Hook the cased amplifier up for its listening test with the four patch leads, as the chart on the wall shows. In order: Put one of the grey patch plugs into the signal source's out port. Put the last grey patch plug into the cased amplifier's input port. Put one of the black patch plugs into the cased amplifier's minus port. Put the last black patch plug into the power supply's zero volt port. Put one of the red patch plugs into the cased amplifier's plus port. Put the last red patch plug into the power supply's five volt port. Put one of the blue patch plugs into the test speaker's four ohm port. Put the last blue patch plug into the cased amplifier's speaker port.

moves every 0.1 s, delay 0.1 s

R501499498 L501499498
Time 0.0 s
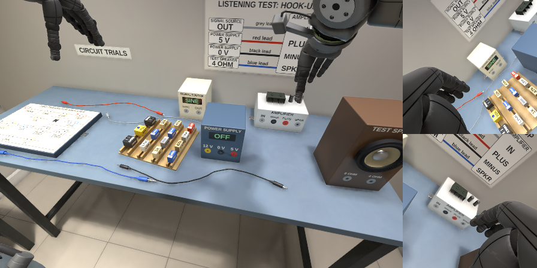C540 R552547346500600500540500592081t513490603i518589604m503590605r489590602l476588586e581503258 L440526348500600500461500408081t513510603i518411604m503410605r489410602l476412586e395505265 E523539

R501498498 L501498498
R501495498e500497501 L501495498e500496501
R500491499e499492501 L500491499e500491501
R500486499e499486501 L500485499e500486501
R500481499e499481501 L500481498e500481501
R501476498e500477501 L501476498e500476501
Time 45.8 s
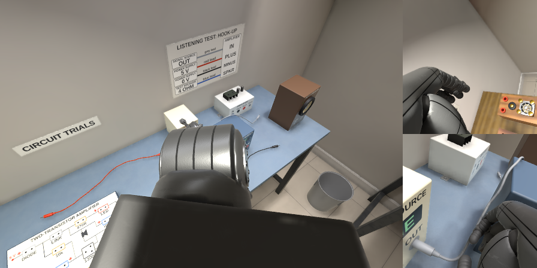C549 R499678402476593529582503557008t515524591i515555592m506536562r492534555l482533550e518623307 L399523141500600500599500487081t513510603i518411604m503410605r489410602l476412586e491502120 E417548

hold
R497496496501498501500
R492492492502495501500
R485486485504490501500
R478480479505485501500
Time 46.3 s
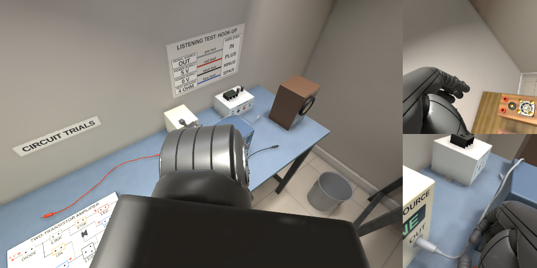C549 R497676400474592529579503561008t515524591i515555592m506536562r492534555l482533550e520624304 L399523141500600500599500487081t513510603i518411604m503410605r489410602l476412586e491502120 E417548

R471473472506480501500
R464467467508477502500e532494477
R460463463509474502500e545485487
R458462460509472503500e554475501
R457462459508471503500e550472508
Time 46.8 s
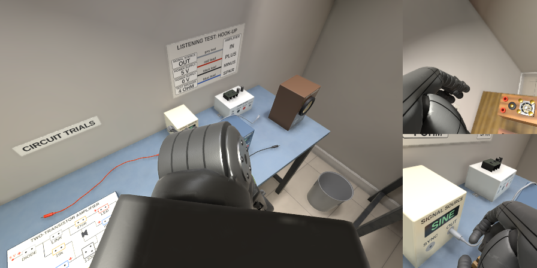C549 R483664389465589530559496581008t515524591i515555592m506536562r492534555l482533550e529622297 L399523141500600500599500487081t513510603i518411604m503410605r489410602l476412586e491502120 E417548

R457463458507470503500e540475507
R456462459507470503500e529480505
R456462459508470503500
R456461460509471503500
R456461460509471503500
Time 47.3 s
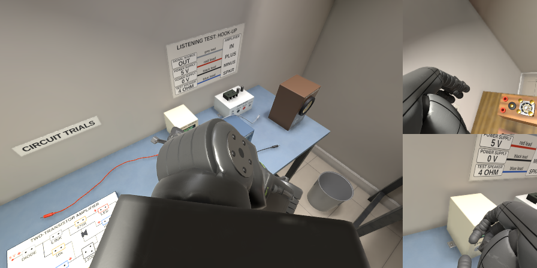C549 R463646369449584521517486597008t515524591i515555592m506536562r492534555l482533550e546612299 L399523141500600500599500487081t513510603i518411604m503410605r489410602l476412586e491502120 E417548

R456460461509471503500
R456460461509471503500
R456461461509471503500
R456461461509470502500
R455461461509470502500
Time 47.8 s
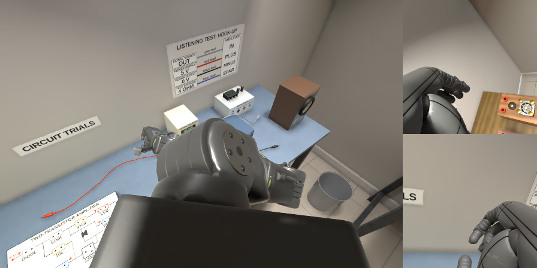C549 R445631354441580511482474595008t515524591i515555592m506536562r492534555l482533550e548609305 L399523141500600500599500487081t513510603i518411604m503410605r489410602l476412586e491502120 E417548

R455460461509470502500
R455460461508471503500e481482552
R455460461508471503500e474479556
R455460461509471503500
R455460461509471502500
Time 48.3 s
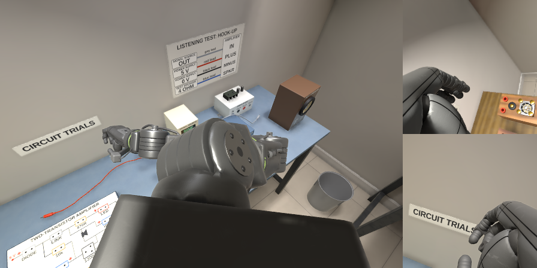C549 R426614337437578495447462575008t515524591i515555592m506536562r492534555l482533550e542602324 L399523141500600500599500487081t513510603i518411604m503410605r489410602l476412586e491502120 E417548

R456460462509471502500
R457461463509472502500
R462465467508475502500e452460546
R468470472507479502500e457460537
R476477479505484502500
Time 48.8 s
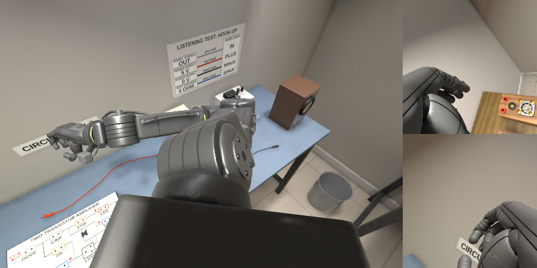C549 R409599321440578480424452544008t515524591i515555592m506536562r492534555l482533550e524590346 L399523141500600500599500487081t513510603i518411604m503410605r489410602l476412586e491502120 E417548

R483483486503488501500
R491489492
R496494497
hold
hold
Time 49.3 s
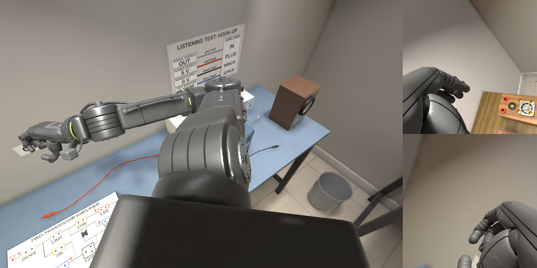C549 R403593316442578475419450532008t515524591i515555592m506536562r492534555l482533550e514580354 L399523141500600500599500487081t513510603i518411604m503410605r489410602l476412586e491502120 E417548

hold
B500499499
B497495492
B490488479
B483479464
R506499505500500501500 B477470451
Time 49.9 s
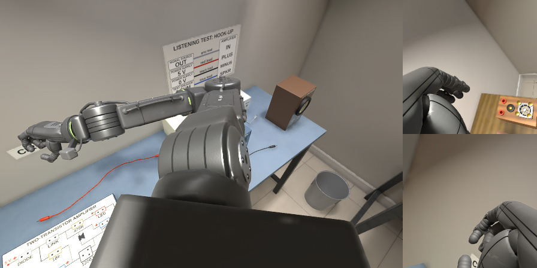C549 R403593316443578476419450532008t515524591i515555592m506536562r492534555l482533550e516580355 L400524141501600500599500487081t513510603i518411604m503410605r489410602l476412586e493502122 E417548

B471464441
B467459433
B465457428
B465457426
B465459428
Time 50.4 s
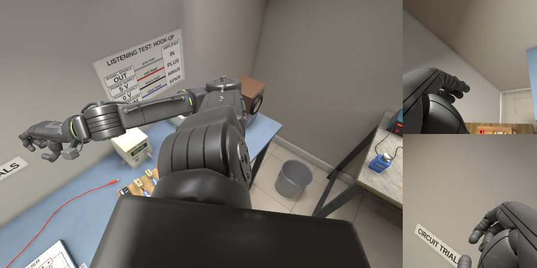C549 R403593316442578476419450532008t515524591i515555592m506536562r492534555l482533550e515580352 L400523141500600500599500487081t513510603i518411604m503410605r489410602l476412586e492502119 E417548

B468461434
B473466443
B479473454
B485481467
B492489482
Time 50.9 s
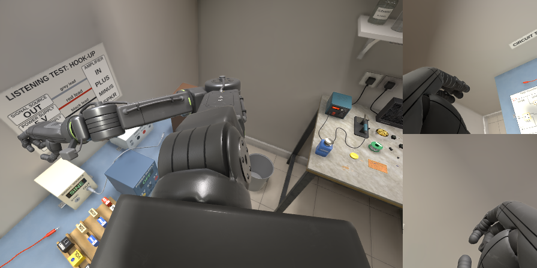C549 R402593315442577475420450532008t515524591i515555592m506536562r492534555l482533550e513580352 L399522141500600499599500487081t513510603i518411604m503410605r489410602l476412586e490502118 E417548

B497494492
B499490487
B498480473
B496468458
B494458446
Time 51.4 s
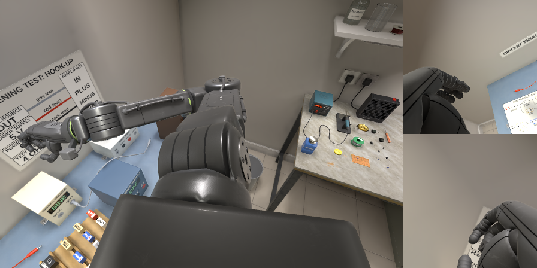C548 R403593317442578477419450531008t515524591i515555592m506536562r492534555l482533550e518580359 L399524141500600501599500487081t513510603i518411604m503410605r489410602l476412586e491502127 E417548

B493451436
B492447429
B491445427
B491445427
B492449431
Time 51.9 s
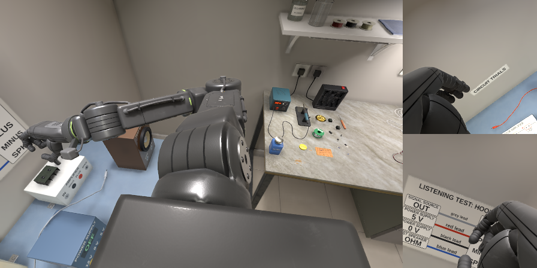C549 R403593316442578475419450532008t515524591i515555592m506536562r492534555l482533550e519580355 L400523141500600500599500487081t513510603i518411604m503410605r489410602l476412586e490502122 E417548

B493454438
B494461447
B496469459
B498480473
B499491488
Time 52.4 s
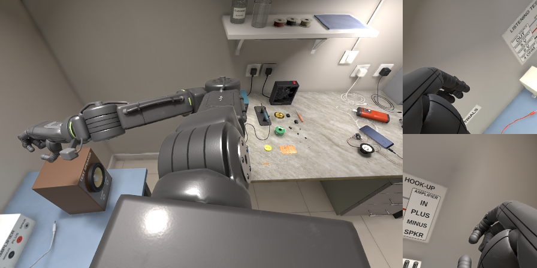C549 R403593315442578475420450532008t515524591i515555592m506536562r492534555l482533550e514580351 L400522141500600499599500487081t513510603i518411604m503410605r489410602l476412586e491502118 E417548

B502494491
B506488482
B510477467
B514467453
B517458441
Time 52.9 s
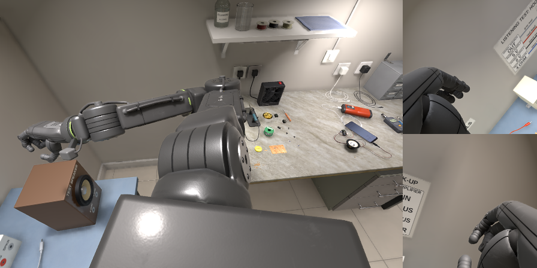C548 R403592317442578477420449531008t515524591i515555592m506536562r492534555l482533550e513580358 L399524141500600501599500487081t513510603i518411604m503410605r489410602l476412586e491502124 E417548

B519452433
B520449428
B520448427
B519449428
B518453433
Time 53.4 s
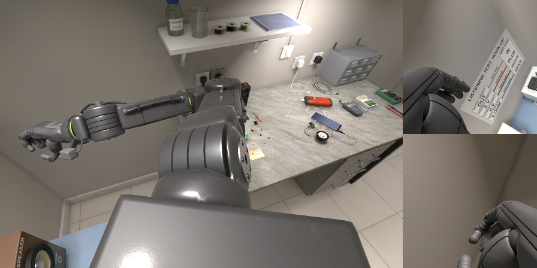C549 R403593316442578476419450532008t515524591i515555592m506536562r492534555l482533550e518580355 L400523141500600500599500487081t513510603i518411604m503410605r489410602l476412586e489502123 E417548

B516459440
B514466451
B511475464
B507485478
hold
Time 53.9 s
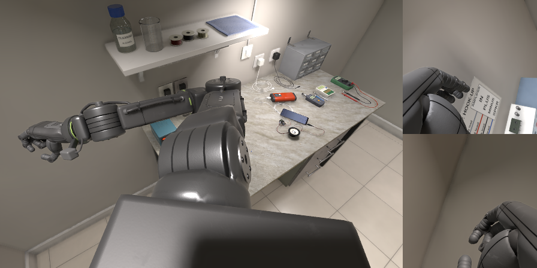C549 R403594315442578475419450532008t515524591i515555592m506536562r492534555l482533550e515580351 L400523141500600499599500487081t513510603i518411604m503410605r489410602l476412586e491502118 E417548

hold
hold
hold
hold
hold
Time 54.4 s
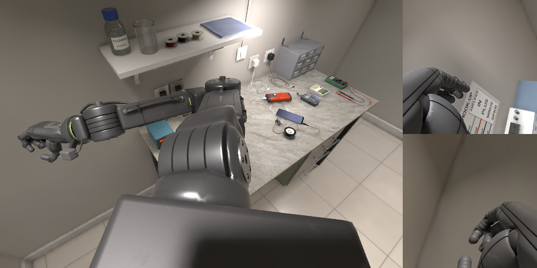C549 R403593316442578476420450531008t515524591i515555592m506536562r492534555l482533550e514580355 L399523141500600500599500487081t513510603i518411604m503410605r489410602l476412586e491502122 E417548

hold
hold
hold
hold
hold
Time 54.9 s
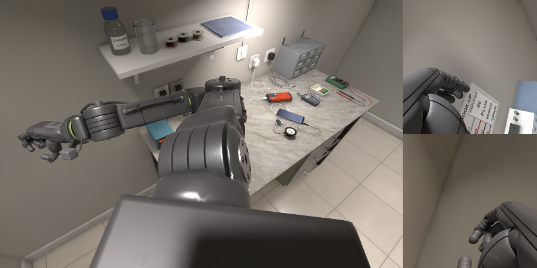C549 R403593316442578476419450532008t515524591i515555592m506536562r492534555l482533550e514580353 L399523141500600500599500487081t513510603i518411604m503410605r489410602l476412586e491502120 E417548

hold
hold
E507500
E523500
E547501
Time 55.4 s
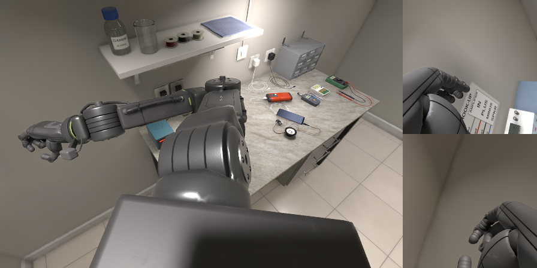C549 R404593317442578476420450533008t515524591i515555592m506536562r492534555l482533550e516580353 L398523143500600500599500486081t513510603i518411604m503410605r489410602l476412586e490502120 E418548

E574503
E601504
E625504
E645505
E660505
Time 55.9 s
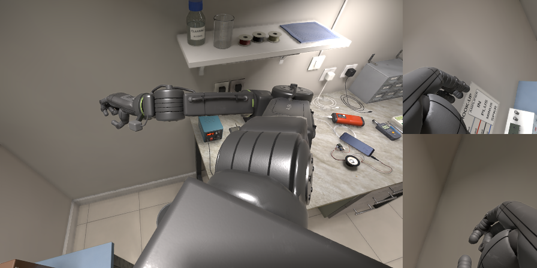C550 R445593347437578501439450561008t515524591i515555592m506536562r492534555l482533550e562580337 L372523188500600500586500449081t513510603i518411604m503410605r489410602l476412586e448502132 E440549

E671506
E677506
E677506
E672506
E662506
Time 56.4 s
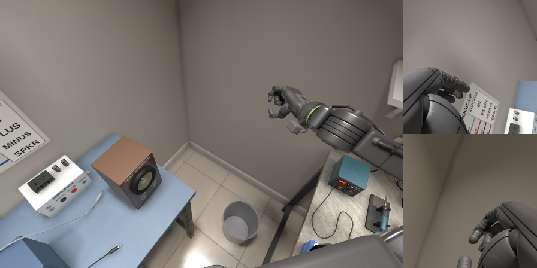C551 R568592339467578553518450585008t515524591i515555592m506536562r492534555l482533550e623579235 L395522315500600500503500400081t513510603i518411604m503410605r489410602l476412586e389501220 E498551

E647505
E627505
E603504
E576503
E548502
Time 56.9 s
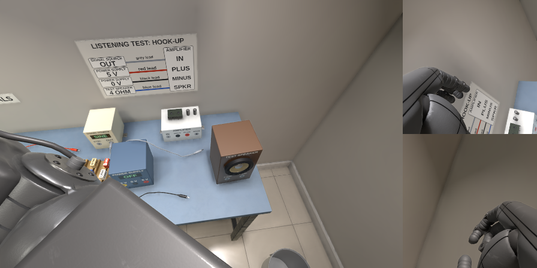C553 R621592272507578562567450554008t515524591i515555592m506536562r492534555l482533550e598578157 L470522361500600500440500420081t513510603i518411604m503410605r489410602l476412586e407501292 E537553

hold
hold
hold
hold
hold
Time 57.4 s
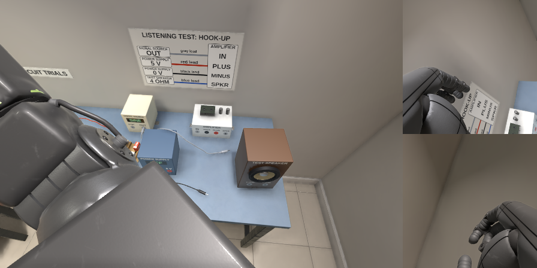C553 R626592251518578560575450542008t515524591i515555592m506536562r492534555l482533550e585578141 L492521364500600500428500431081t513510603i518411604m503410605r489410602l476412586e418500306 E546553

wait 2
Lm500502500
Li498500500m500517498r500511501l500503502
Li496500500m500540486r500539494l501520506
Li496500500m501547466r501551474l505547495
Li497500500m502533462r502540458l506551471
Lm502513472r502518462l504532461
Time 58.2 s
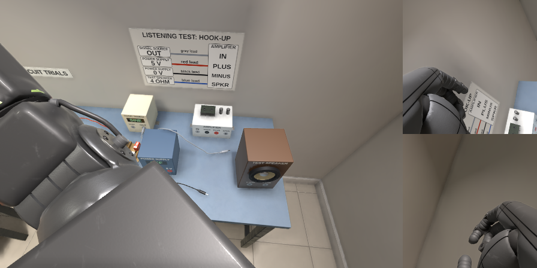C553 R626592251518578560575450542008t515524591i515555592m506536562r492534555l482533550e585578141 L492521364500600500428500431062t513510603i514411604m504461575r491462578l481459581e418500306 E546553

Lm501503488r500504479l501508473
Lr501501492l500499487
Lt500499500i500501500r500500497
L501504496t500494501i500506501
L505509493500499499500t500491499i500511497
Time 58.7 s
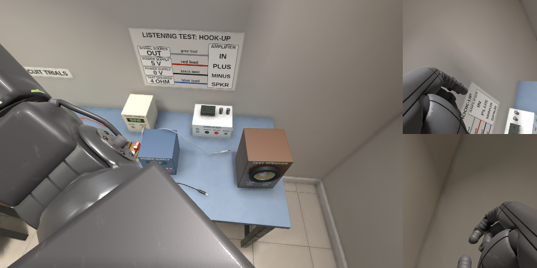C553 R626592251518578560575450542008t515524591i515555592m506536562r492534555l482533550e585578141 L493522364500600500428500431057t513508604i513414604m505464563r492466556l482467551e418500306 E546553

L507520492500497497500t500488494i500515489
L507530495499494496500t500487488i500513487
L507544498499491495500t500489488i500510490
L508555499499489495500t501489492i501510496e496502497
L509563500499488494500t501489496i501510499e500498497
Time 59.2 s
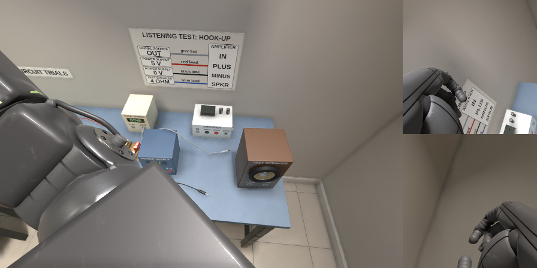C553 R626592251518578560575450542008t515524591i515555592m506536562r492534555l482533550e585578142 L496533363504600499433502426030t513491593i513433592m505464563r491466556l482467551e416502306 E546553

L509567500498487494500i501505500e504496501
L510569500498487493500t500497500i501504501e506500510
L510570499498487493500i500502500e512498514
L510570499498487493500e518498520
L510570499498487493500t500497500e517508529
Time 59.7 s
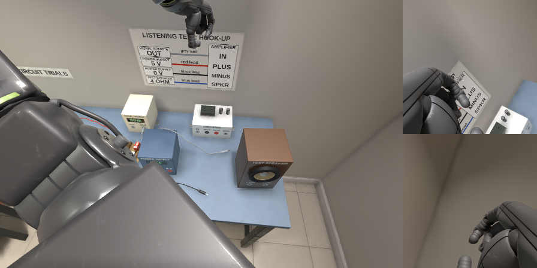C553 R626592251518578560575450542008t515524591i515555592m506536562r492534555l482533550e585578142 L500562364513599498449506414017t514482591i514442592m505464563r491466556l482467551e418502308 E546553

L510570499498487493500t500498499i500503499m500500499l500500499
L511570499498487493500t500500499i500500501
L510569500499487492500t500499500i500501500
L510569501499486492500t501494499i501505498m500500499r500500498l501500499
L511569501500486493500t500498501i500499500m500500501r501500500l501500500
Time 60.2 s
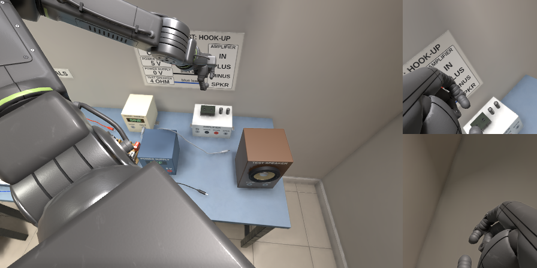C553 R626592251518578560575450542008t515524591i515555592m506536562r492534555l482533550e584578141 L506595363524597498468506406013t514479590i515444591m505464562r491466555l482467550e420523328 E546553

L511569501500486493500r500500501
L509569501499485493500r500500501l500500501
L508570501499485493500t500501500e500633480
L509570500499485494500
L510571499499486494500
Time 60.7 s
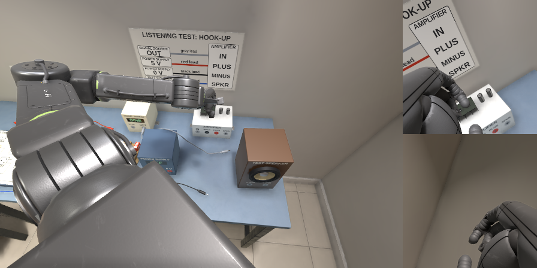C553 R626591251518578560575450543008t515524591i515555592m506536562r492534555l482533550e585578141 L511621364533594502486507401013t514479591i514442592m505464563r492466556l482467550e418566330 E546553

L511571499499487494500
L512571499499487494500
L511571500499487494500
L511571500498486494500e530550469
L510570500498486494500e532543470
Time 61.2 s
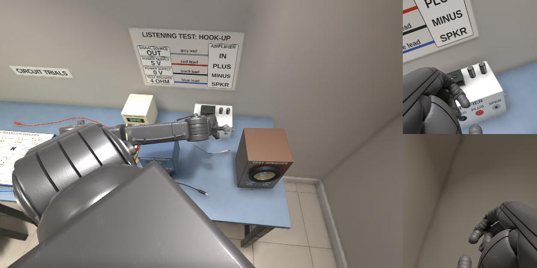C553 R626591251518578560575450542008t515524591i515555592m506536562r492534555l482533550e585578141 L516654365542591507509504400013t514479591i514442592m505464563r492466556l482467550e428603315 E546553

L510569500499487494500e534539471
L509562500499488494500e534533474
L508554500499490495500
L506542500499492497500
L504531501500494498500
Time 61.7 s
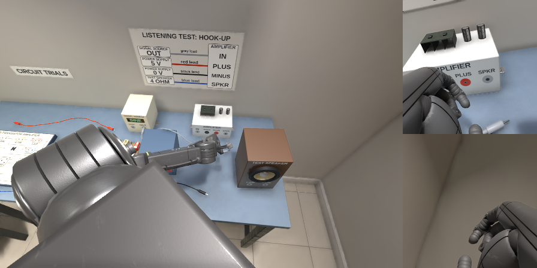C553 R626592251518578560575450542008t515524591i515555592m506536562r492534555l482533550e584578141 L520679365547587512525500403013t514479591i514442592m505464563r492466556l482467550e442616305 E546553

L501518500
L500509500500498499500
hold
hold
hold
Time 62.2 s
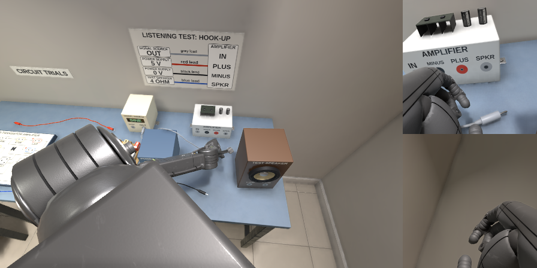C553 R626592251518578560575450542008t515524591i515555592m506536562r492534555l482533550e584578141 L521684365548587514528500404013t514479591i514442592m505464563r492466556l482467550e445618303 E546553

hold
hold
L498499500
L498498500
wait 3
L501503502
L503507505500501500500
